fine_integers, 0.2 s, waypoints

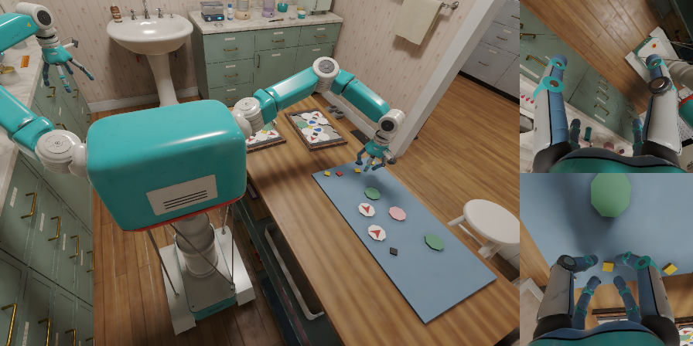R -155 -711 80, 0 1 -100, 82 57 0, 36, tips 0 -25 123, 24 0 123, 0 25 123, -24 0 123. L 499 282 274, 0 0 -100, 0 -100 0, 126, tips 0 73 123, 73 0 123, 0 -73 123, -73 0 123. Base. Camera -598 10 768, 60 -32 -74, -41 -91 6
-15494,-71052,8043,-14585,-27759,-43,3602,0,-2484,12336,2444,0,12338,0,2458,12325,-2438,0,12291,49856,28244,27362,31413,0,-21,12610,0,7270,12313,7278,0,12309,0,-7277,12310,-7278,0,12309,0,0,0

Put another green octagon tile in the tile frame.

-22855,-69142,5365,-14584,-27763,-47,6565,0,-3984,12336,3944,0,12338,0,3958,12325,-3938,0,12291,49893,28237,27342,31413,-1,-11,12610,0,7273,12311,7281,0,12308,0,-7278,12309,-7280,0,12308,50,0,1
